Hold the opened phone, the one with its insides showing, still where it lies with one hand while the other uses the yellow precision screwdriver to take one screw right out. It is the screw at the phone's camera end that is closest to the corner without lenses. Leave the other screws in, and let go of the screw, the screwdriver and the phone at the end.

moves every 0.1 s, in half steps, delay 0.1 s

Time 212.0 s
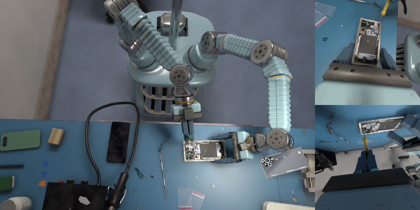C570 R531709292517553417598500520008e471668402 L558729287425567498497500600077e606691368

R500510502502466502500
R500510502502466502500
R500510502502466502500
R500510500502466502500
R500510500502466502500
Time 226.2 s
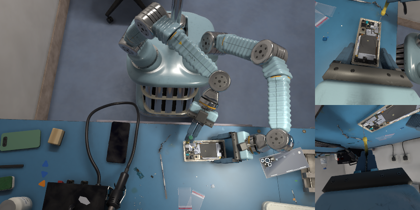C570 R531709292460553425589501454008e498675393 L558729287425567498497500600077e606691368

R496508501500494500500
R496508501502486500500
R496508499502478500500
R496508499504472499500
R498508498504468499500
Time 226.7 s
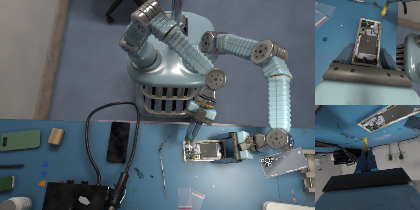C570 R531709292469552420593500464008e491672396 L558729287425567498497500600077e606691368

R498508500502466500500
R498508500502466502500
R498508500502466502500
R498508500504466501500
R498508500502466502500
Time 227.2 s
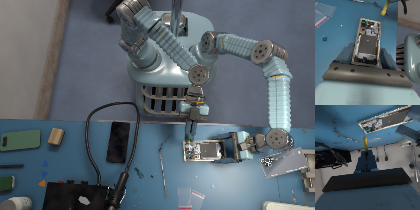C570 R531709292494552415600500493008e479669400 L558729287425567498497500600077e606691368

R500508500502466502500
R498508500502466502500
R498510500504466501500
R498510500504466501500
R500510500502468502500
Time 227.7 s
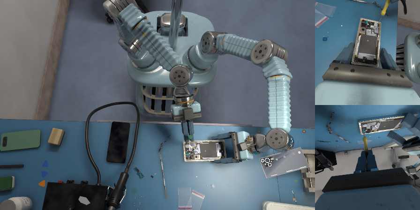C570 R531709292519553417597500522008e468668401 L558729287425567498497500600077e606691368

R500510500502466502500
R500510500502466502500
R500510500502466502500
R500510500501468504500
R500510500500466502500
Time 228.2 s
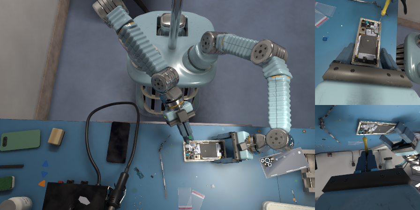C570 R532709292540553425588499547008e461670400 L558729287425567498497500600077e606691368

R500510500502466502500
R500510498502466502500
R500510500500466502500
R500510500500466502500
R500510500500466502500
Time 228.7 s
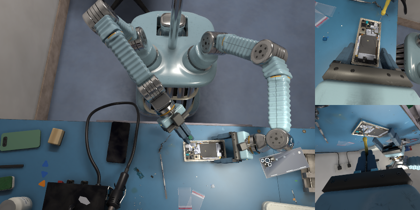C570 R532710292560553440571499570008e452674394 L558729287426567498497500600077e606691368

R500508500500466502500
R500508500500466502500
R500508500500464502500
R502508500500464502500
R500508500498466500500
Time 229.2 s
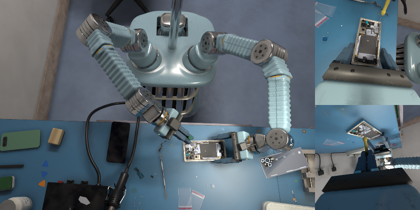C570 R532710292576553463544499590008e445683381 L558729287426567498497500600077e606691368

R500508500498466500500
R500508500500466500500
R502508500500466502500
R502508502498466502500
R502508502498466502500
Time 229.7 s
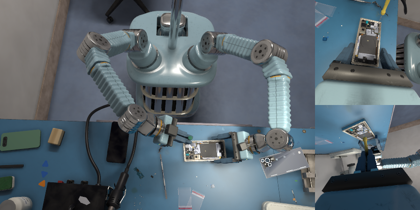C570 R532710292583553484519498598008e445690371 L558729287426567498497500600077e606691368

R502508500498468500500
R502508500498472500500
R502508500498480500500
R502508500498490500500
hold
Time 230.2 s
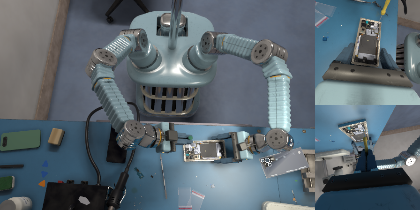C570 R532710293585553506494498600008e451699360 L558729287426567498497500600077e606691368

hold
R502500500
R500492500498502502500
R500490500498514500500
R500488500498532500500
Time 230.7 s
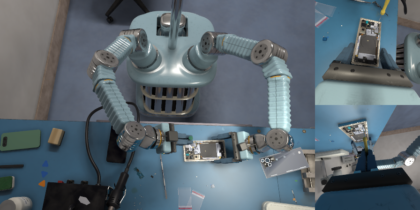C570 R533709292584553506494499600008e452699360 L558729287426567498497500600077e606691368

R498492500498556500500
R498494500500572502500
R496498501500580502500
R496500501498584502500
R494498501498584502500
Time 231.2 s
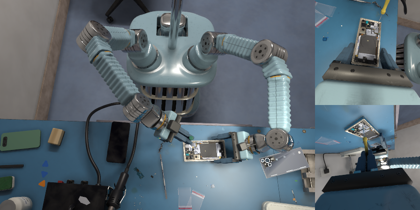C570 R533709292575554461547499588008e446683380 L558729287426567498497500600077e606691368

R494494501498574500500
R496492501498564500500
R496494501498560500500
R496494502498560500500
R496494501498568500500
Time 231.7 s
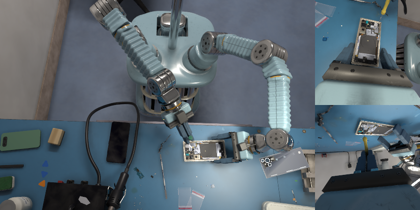C570 R532709292540554426588500548008e459670399 L558729287426567498497500600077e606691368

R496494501498578500500
R496492501496584502500
R496490501496584502500
R496492502496582502500
R498494502498570500500
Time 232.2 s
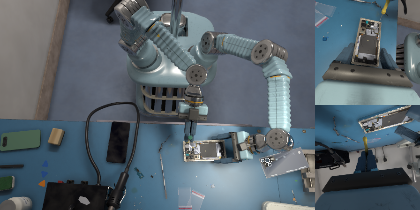C570 R531709291486554417599501483008e481669399 L558729287426567498497500600077e606691368

R499496504498552500500
R499498504498530500500
R498500502
R498500502
R498500502
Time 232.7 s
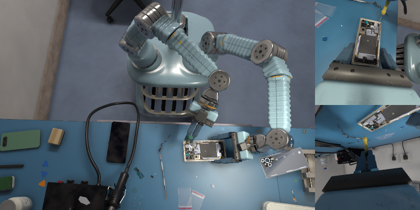C570 R530709292460553425589501453008e498675393 L558729287425567498497500600077e606691368

hold
hold
R498494502
R498492502
R498494502
R498498502
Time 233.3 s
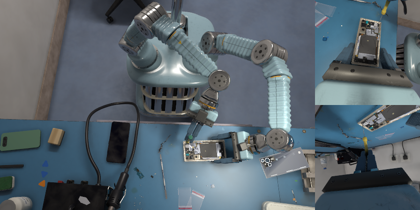C570 R531709292460553425589501454008e498675393 L558729287425567498497500600077e606691368

R498500502
hold
hold
R498498502
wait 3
R498496500
R498496500498500502500
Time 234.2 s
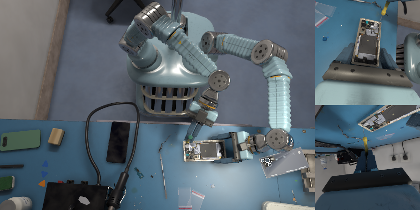C570 R530709292460553425589501454008e497675393 L558729287425567498497500600077e606691368

R498498500
R498500502
R498500502
R498500502
R498502502
hold
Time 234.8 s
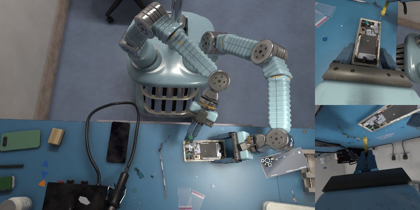C570 R530709292460551424589501454008e498675393 L558729287425567498497500600077e606691368

R498502502502494498500
R498502502502486498500
R498502502502476500500
R498502500502470500500
R498502500502468500500
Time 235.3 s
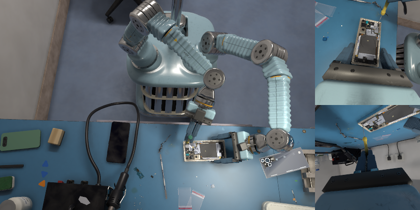C570 R531709292469551420593501465008e494673395 L558729287425567498497500600077e606691368

R498502502502468500500
R498502502502466500500
R498502502502466500500
R498500502502466500500
R498500502502466502500
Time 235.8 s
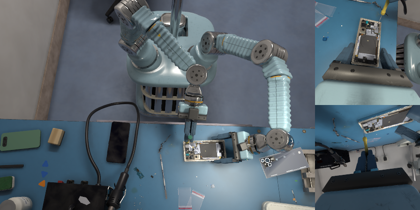C570 R531709292496552414600500496008e478669400 L558729287425567498497500600077e606691368

R500502500502466502500
R500502502502466500500
R498500502502466500500
R498500502502466500500
R498502502500466502500
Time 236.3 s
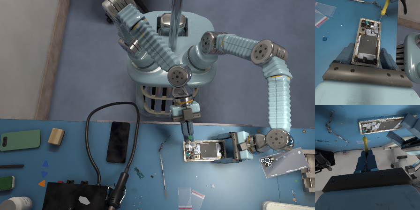C570 R531709292519552417598500522008e470668401 L558729287425567498497500600077e606691368

R500500502500466500500
R500500502500466500500
R500500500502466500500
R498500500500466502500
R498500500500466502500
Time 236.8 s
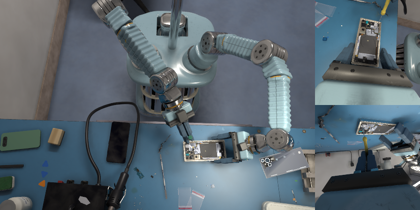C570 R532709292544553427585500552008e459670399 L558729287425567498497500600077e606691368

R498500502500466500500
R500500502500466500500
R500500502500466500500
R500500500500466500500
R498500502500464500500
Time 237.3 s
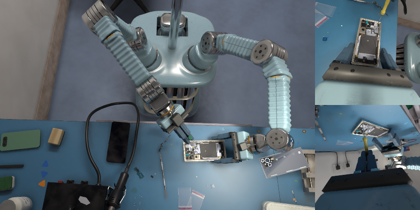C570 R532709292561552441569500572008e452674394 L558729287425567498497500600077e606691368

R500498502500464500500
R500498502500466500500
R500498502500466500500
R500498502500466500500
R498498502500466500500
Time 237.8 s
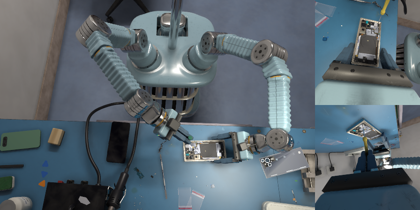C570 R532710292577553464542500591008e445682382 L558729287426567498497500600077e606691368

R501496504500466500500
R498496502500466500500
R500496502500466500500
R500496502500466498500
R501496504500466498500
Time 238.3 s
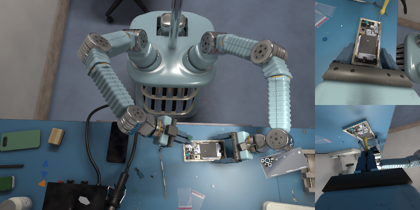C570 R532709292584553489513500599008e446692369 L558729287426567498497500600077e606691368

R501496504502468500500
R501496504500472500500
R500498502500480500500
hold
R501496504500496500500
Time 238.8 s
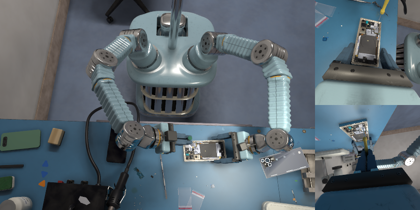C570 R532709292585553506493499600008e451698361 L558729287426567498497500600077e606691368

hold
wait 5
R498494502
hold
R500494502
hold
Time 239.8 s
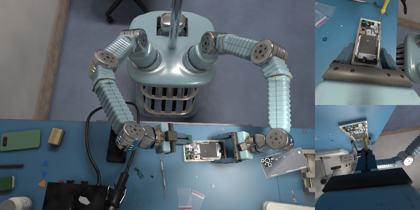C570 R532709293585553507492499600008e452699360 L558729287426567498497500600077e606691368

R500496502
R498494502
hold
R498492502
R500490502
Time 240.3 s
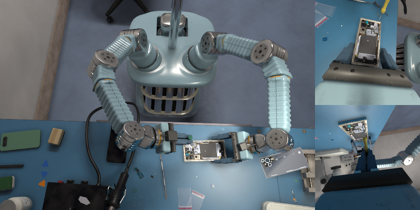C570 R532708293585553507492499600008e452699360 L558729287426567498497500600077e606691368

R500490502
R500490502
R498490502
hold
hold
